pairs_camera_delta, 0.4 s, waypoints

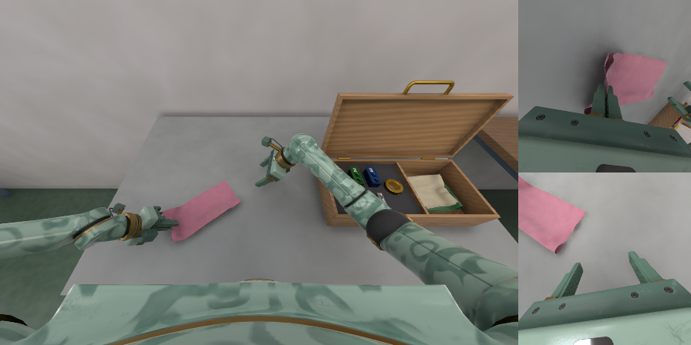R 8 5 661, -58 38 73, 19 -80 57, 84. L -283 171 569, 42 23 88, 67 -73 -13, 2. Base. Head 0 54. Camera 591, 0 -58 -81

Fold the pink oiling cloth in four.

R: position x=+0 y=+0 z=+0 | L: position x=+0 y=+0 z=+1 grip=+8 | head pan=-0.1 tilt=+0.0
